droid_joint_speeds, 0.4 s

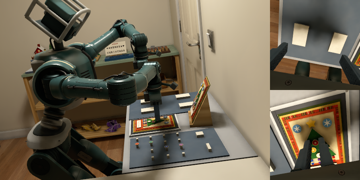R joints 90 38 -93 111 -90 86 -107, 408 -118 37, -1 2 -100, 0 -100 -2, 16. L joints 116 37 -106 117 -71 81 -104, 375 116 122, -1 0 -100, 0 -100 0, 110. Torso joints 292. Base. Camera 388 -1293 535, -5 95 -30, 99 0 -15

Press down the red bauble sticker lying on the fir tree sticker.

[-0.01, 0.00, -0.01, 0.00, -0.01, -0.01, 0.00, 0.94, 0.00, 0.00, 0.00, 0.00, 0.00, 0.00, 0.00, 0.00, 0.000, 0.000, 0.000, 0.000]
